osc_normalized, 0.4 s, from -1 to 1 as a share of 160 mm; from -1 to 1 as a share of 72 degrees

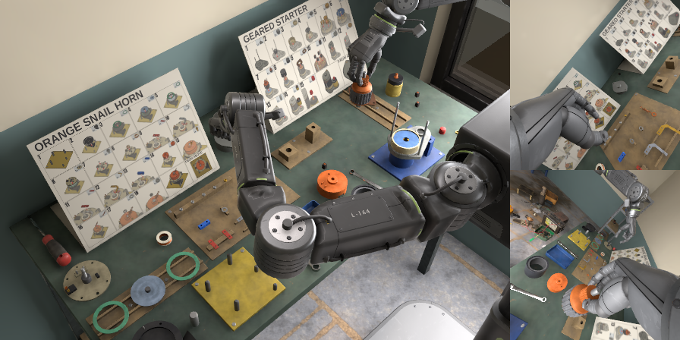R 475 -41 294, 1 -1 -100, 6 100 -1, 19, tips 13 23 105, 19 55 105, 4 54 105, -9 36 47, -18 35 43. L 534 324 271, 0 0 -100, -97 26 0, 14, tips 13 -21 104, 13 -58 106, 5 -37 62, -8 -34 55, -18 -33 49. Base. Camera -176 865 1164, 51 -43 -74, -66 -75 -1

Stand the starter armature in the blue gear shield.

[-0.399, -0.394, -0.065, -0.004, 0.000, 0.121, 0.90, -0.008, -0.002, 0.001, 0.000, 0.000, 0.000, 0.000, 0.000, 0.000, 0.000, 0.000, 0.000, 0.000, 0.000, 0.000, 0.000, -0.002, 0.000, 0.000, 0.000, 0.000, 0.64, 0.000, 0.000, 0.000, 0.000, 0.000, 0.000, 0.000, 0.000, 0.000, 0.000, 0.000, 0.000, 0.000, 0.000, 0.000, 0.000, 0.000, 0.000]
